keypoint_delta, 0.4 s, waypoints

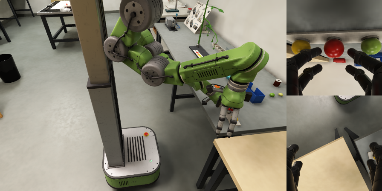R 306 477 441, 0 100 0, 32 0 95, 126, tips 18 -74 147, 18 74 147, -18 74 147, -18 -74 147. L 478 625 670, 81 58 -10, 12 0 99, 47, tips 18 32 146, 18 -31 146, -18 -31 146, -18 31 146. Base. Camera 1456, -1 63 77, 100 1 0

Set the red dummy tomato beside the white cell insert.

R499500500 L505508500501500503499500494t500499499i500500500m500500500r500500500 B500500500
